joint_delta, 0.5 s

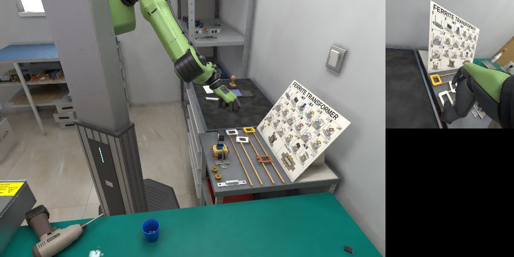R joints -32 43 108 -88 127, 234 -478 956, 12 -7 -99, -26 -96 4, 31, tips 16 15 107, 16 78 108, 6 43 74, -10 41 66. Torso joints 934. Base. Camera -761 -777 1519, 75 38 -54, 44 -90 -1

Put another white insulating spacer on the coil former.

R500499499501500499t500500500i500500500m500500500r500500499 B500500374
